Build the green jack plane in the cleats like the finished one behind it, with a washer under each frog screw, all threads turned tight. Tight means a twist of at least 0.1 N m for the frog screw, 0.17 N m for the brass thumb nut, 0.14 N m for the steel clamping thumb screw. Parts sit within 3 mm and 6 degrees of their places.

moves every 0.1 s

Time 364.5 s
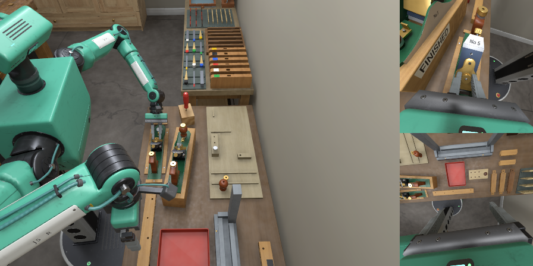C549 R467651315500600500512500401110e390608264 L448764470499571430400501502024e397678570

L501501501500541459500
L502501501500540459500
L502501501500538461500
L503501501500524474500
hold
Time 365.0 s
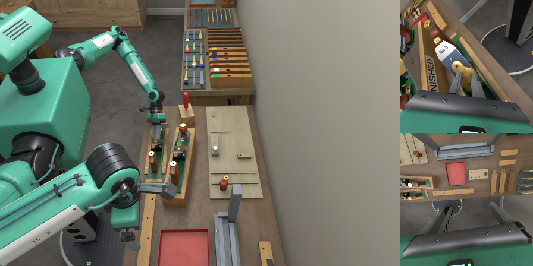C549 R467651315500600500512500401110e390608264 L447764470499571430434553554024e395680570

hold
hold
L504500501501483515510e505495500
L504500502501467532508e507493500
L503500502501460539500
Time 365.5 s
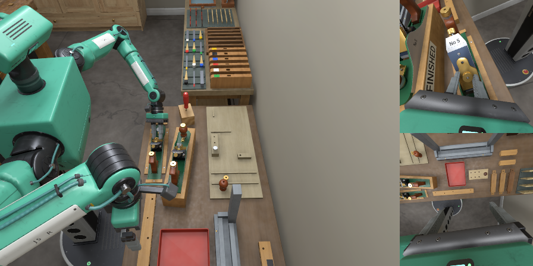C549 R467651315500600500512500401110e390608264 L449764471500571430408528529032e396678570

L499500500500460539500
L498499499500459539500
L498499500500459540500
L499499500500460539500e507494499
L500499500500463537500
